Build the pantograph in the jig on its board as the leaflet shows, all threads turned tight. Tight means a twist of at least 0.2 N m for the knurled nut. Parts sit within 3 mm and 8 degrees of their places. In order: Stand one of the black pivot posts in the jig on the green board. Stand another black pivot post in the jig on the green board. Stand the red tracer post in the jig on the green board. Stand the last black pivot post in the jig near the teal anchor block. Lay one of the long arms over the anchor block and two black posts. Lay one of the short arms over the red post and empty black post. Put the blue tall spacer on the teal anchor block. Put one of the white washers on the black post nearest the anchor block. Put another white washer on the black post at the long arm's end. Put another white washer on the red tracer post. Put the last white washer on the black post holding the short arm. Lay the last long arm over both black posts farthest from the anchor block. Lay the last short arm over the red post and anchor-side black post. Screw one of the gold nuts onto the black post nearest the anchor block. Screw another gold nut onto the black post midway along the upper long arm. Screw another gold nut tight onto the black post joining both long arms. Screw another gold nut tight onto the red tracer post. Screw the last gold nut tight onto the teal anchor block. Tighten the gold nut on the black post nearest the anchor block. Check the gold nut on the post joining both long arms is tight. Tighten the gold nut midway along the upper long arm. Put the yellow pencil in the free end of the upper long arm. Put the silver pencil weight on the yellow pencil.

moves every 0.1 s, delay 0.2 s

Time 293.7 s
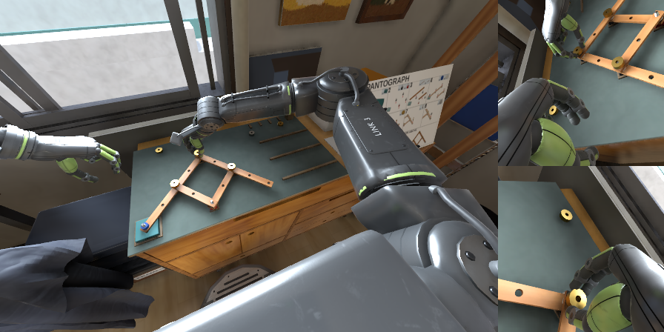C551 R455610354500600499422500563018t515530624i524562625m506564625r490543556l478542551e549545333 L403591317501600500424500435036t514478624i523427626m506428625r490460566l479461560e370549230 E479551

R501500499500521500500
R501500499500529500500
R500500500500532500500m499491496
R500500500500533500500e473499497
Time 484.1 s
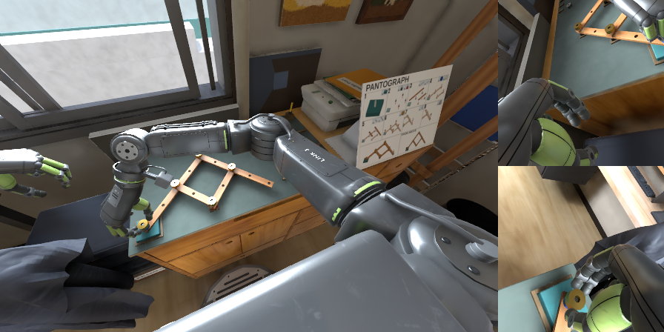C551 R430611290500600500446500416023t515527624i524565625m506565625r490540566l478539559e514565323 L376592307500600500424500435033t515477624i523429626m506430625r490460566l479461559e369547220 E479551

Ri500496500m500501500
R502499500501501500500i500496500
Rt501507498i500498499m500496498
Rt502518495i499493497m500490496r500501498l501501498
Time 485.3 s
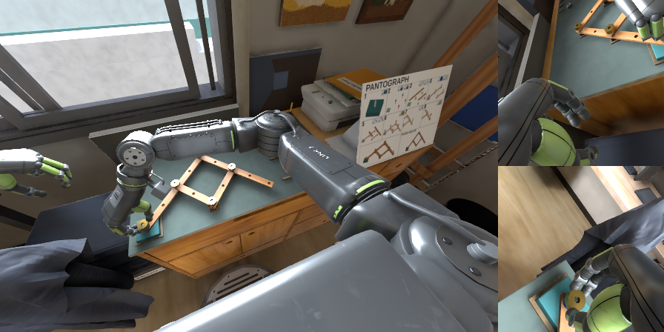C551 R429611290500600500427500431018t514528624i524561625m506561625r490540560l479540555e517564325 L376592307500600500424500435033t515477624i523429626m506430625r490460566l479461559e369547220 E479551

R501499499499525500500t503524492l500501498
R501499500499515500500m499487494l500501498
R501499500t504525491i498489496r500501499
R501499499500501500500t505527490i498488495m499486493
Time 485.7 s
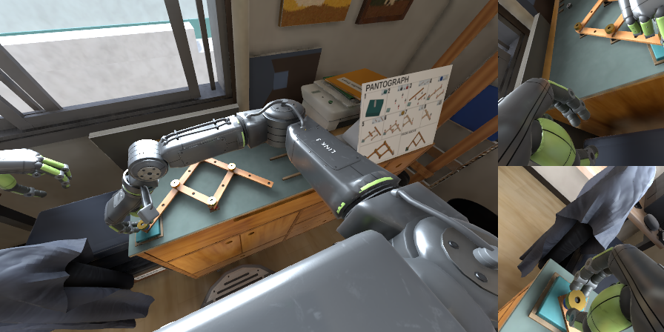C551 R429611290500600500408500461018t513528624i524561625m506561625r490541557l478541552e521558328 L376592307500600500424500435033t515477624i523429626m506430625r490460566l479461559e369547220 E479551

Rt505529489i498487495m499485493r499501499
Rr499501499
R501499499500502500500t506529489
R501499499500510500500r500501499e499494500
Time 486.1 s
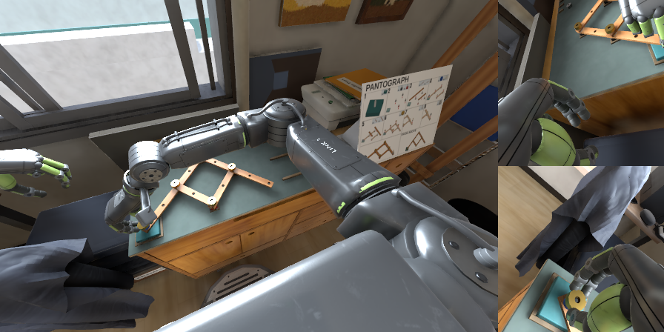C551 R429611290500600500407500463018t513528624i524561625m506561625r490542556l478542551e521558328 L376592307500600500424500435033t515477624i523429626m506430625r490460566l479461559e369547220 E479551

R501499500500518500500
R501499500500521501500
R501499499500521501500
R501499500500513500500
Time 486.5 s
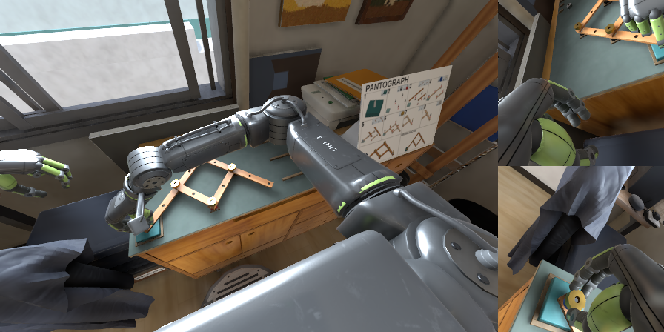C551 R429612290500600500402500480017t513528624i524561625m506561625r490543556l478542551e521556328 L376592307500600500424500435033t515477624i523429626m506430625r490460566l479461559e369547220 E479551

R501499500500505500500
hold
R501499500
R501499500500502500500
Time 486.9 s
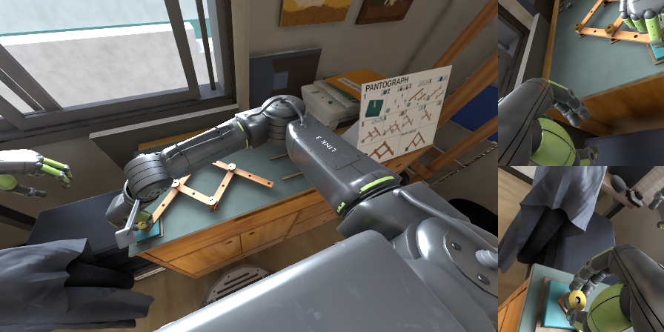C551 R429612290500600500400500496018t513528624i524560625m506561625r490543556l478542551e521556328 L376592307500600500424500435033t515477624i523429626m506430625r490460566l479461559e369547220 E479551

R501499500500509500500
R501499500500518500500t507529489m499484492
R501499500500522500500e490498496
R501499501500521500500
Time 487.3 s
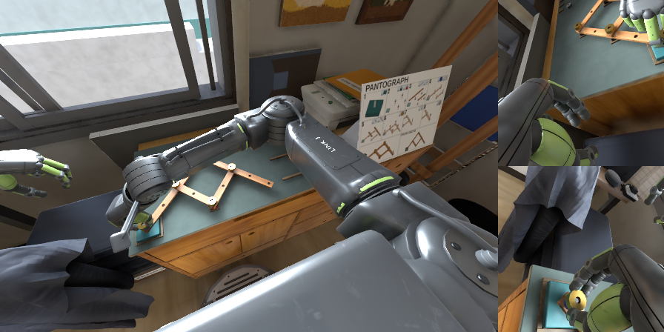C551 R429612290500600500400500505017t513528624i524560624m506562626r490543556l478542551e520556328 L376592307500600500424500435033t515477624i523429626m506430625r490460566l479461559e369547220 E479551

R501499501500513500500
hold
hold
R502499501500508500500
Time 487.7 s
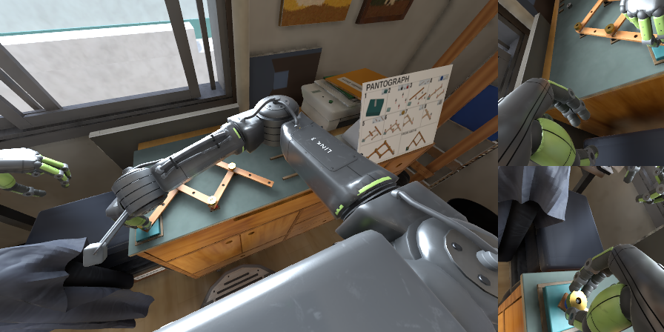C551 R429611290500600500404500528017t515529624i524559624m505561625r490543556l478542551e517555327 L376591307500600500424500435033t515477624i523429626m506430625r490460566l479461559e369547221 E479551

R502499501500516500500e492511495
R502499501500518500500e490517493
R502498501500517500500
R502498501501511500500i498491496m500482491
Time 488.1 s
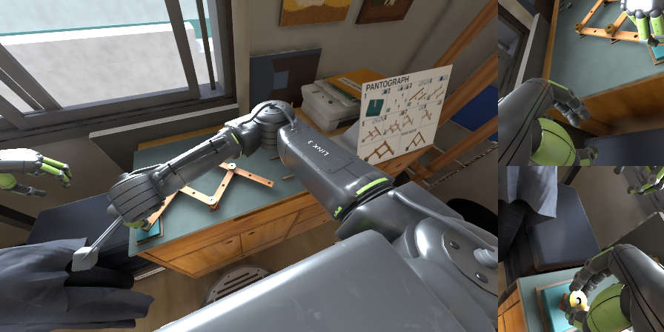C551 R429611290500600500409500542017t514529624i524559624m505562625r490543556l478542551e516558325 L376592307500600500424500435033t515477624i523429626m506430625r490460566l479461559e369547221 E479551

hold
R502499501500501500500
hold
R502498501500501500500
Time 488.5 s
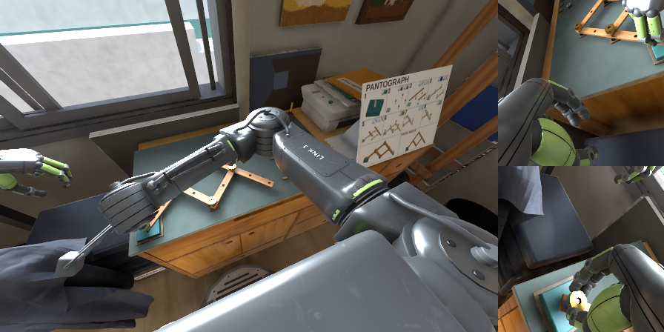C551 R429611290500600500415499552017t514529624i524559624m508562625r490543556l478542551e513560324 L376592307500600500424500435033t515477624i523429626m506430625r490460566l479461559e370547221 E479551

R502499501500505500500
R502499501500509500500
R502499501500511500500
R502499501500510500500
